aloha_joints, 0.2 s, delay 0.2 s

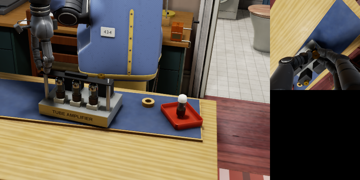R joints 148 39 -126 119 -74 39 -46, 622 -236 189, 0 0 -100, -89 -46 0, 15, tips 0 -20 176, 15 17 178, -15 18 177. Torso joints 452. Camera 1725 33 725, -87 3 -49, 1 100 5
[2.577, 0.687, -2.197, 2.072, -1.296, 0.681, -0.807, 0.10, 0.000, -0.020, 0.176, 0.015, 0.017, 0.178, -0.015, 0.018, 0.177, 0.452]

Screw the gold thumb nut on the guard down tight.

[2.545, 0.705, -2.152, 2.070, -1.340, 0.671, -0.023, 0.00, 0.000, -0.006, 0.171, 0.015, 0.009, 0.174, -0.015, 0.008, 0.174, 0.453]
